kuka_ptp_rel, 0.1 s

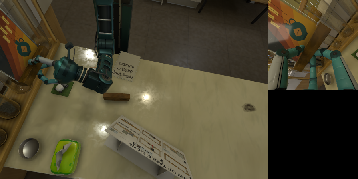R joints -9 23 93 -120 -88 -119, 479 -175 1143, -5 -98 -21, 1 21 -98, 22, tips 0 -35 153, 10 6 146, -10 6 146. Torso joints 705. Base. Camera 742 166 1673, -41 4 -91, -13 99 10

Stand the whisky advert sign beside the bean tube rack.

PTP_REL {A1 -0.04, A2 -0.24, A3 0.59, A4 -0.03, A5 0.10, A6 -0.24}
GRIP(7.2)
SET_base({forward 12.6, left 0.0, turn_left 0.33})
